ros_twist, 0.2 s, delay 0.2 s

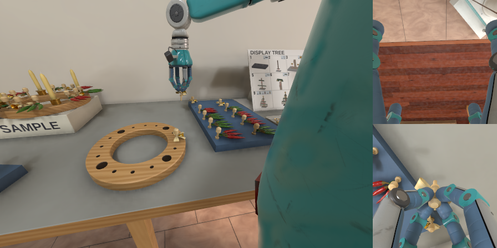R 445 -450 128, -1 0 -100, 89 -46 0, 8, tips 0 -11 123, 11 0 123, 0 11 124, -11 0 123. L 304 346 338, 0 0 -100, 0 -100 0, 126, tips 0 73 123, 73 0 123, 0 -73 123, -73 0 123. Base. Head -53 29. Camera 132 -72 235, 53 -70 -48, -80 -61 0

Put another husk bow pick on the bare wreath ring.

right_twist: {linear: {x: 0.043, y: 0.226, z: -0.024}, angular: {x: 0.02, y: 0.03, z: 1.41}}
right_gripper: {position: 0.000}
right_thumb: {thumb_x: 0.000, thumb_y: 0.006, thumb_z: -0.001}
right_index: {index_x: -0.005, index_y: 0.000, index_z: -0.003}
right_middle: {middle_x: 0.000, middle_y: 0.000, middle_z: 0.000}
right_ring: {ring_x: 0.006, ring_y: 0.000, ring_z: -0.003}
left_twist: {linear: {x: 0.000, y: 0.000, z: 0.000}, angular: {x: 0.00, y: 0.00, z: 0.00}}
left_gripper: {position: 0.126}
left_thumb: {thumb_x: 0.000, thumb_y: 0.000, thumb_z: 0.000}
left_index: {index_x: 0.000, index_y: 0.000, index_z: 0.000}
left_middle: {middle_x: 0.000, middle_y: 0.000, middle_z: 0.000}
left_ring: {ring_x: 0.000, ring_y: 0.000, ring_z: 0.000}
cmd_vel: {linear: {x: 0.000, y: 0.000}, angular: {z: 0.00}}
head: {pan: 0.00, tilt: 0.00}
